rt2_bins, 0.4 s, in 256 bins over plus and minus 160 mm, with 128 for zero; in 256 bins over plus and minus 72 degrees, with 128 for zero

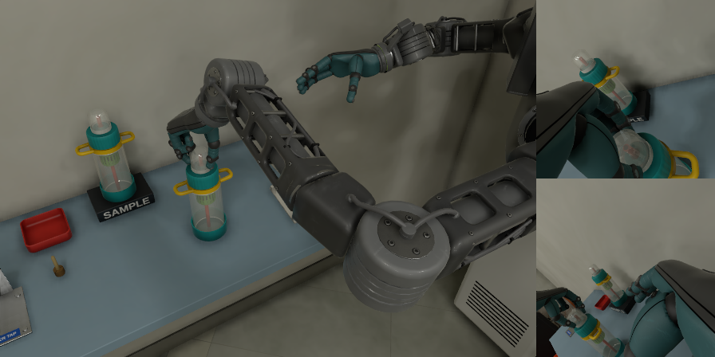R 458 51 256, 18 92 -35, 98 -20 0, 96, tips 15 -12 123, 21 106 124, 4 106 125, -13 106 121. L 628 296 196, -1 0 -100, -99 11 1, 30, tips 14 -21 124, 24 -68 125, 6 -66 124, -11 -43 56. Base. Camera 231 874 727, 31 -70 -65, -92 -40 0

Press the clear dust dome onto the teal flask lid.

0 128 128 128 128 128 128 0 128 128 128 128 128 128 128 128 128 128 128 128 128 128 135 128 128 128 213 128 128 128 128 128 128 128 128 128 128 128 128 128 128 128
